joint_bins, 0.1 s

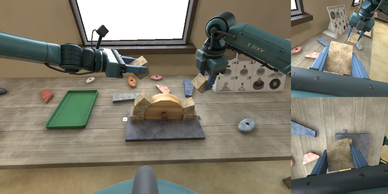R joints 89 39 -77 84 -99 104 120, 539 -239 207, 6 -11 -99, -97 -23 -4, 50. L joints 125 36 -137 106 -122 -17 49, 525 18 290, 37 -88 -30, -92 -39 -1, 50. Torso joints 378. Base. Head 0 42. Camera 113 -1 513, 74 0 -67, 0 -100 0

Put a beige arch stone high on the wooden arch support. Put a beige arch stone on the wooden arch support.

126 125 130 128 132 127 141 92 114 121 135 115 112 116 134 92 127 128 128 128 128 128
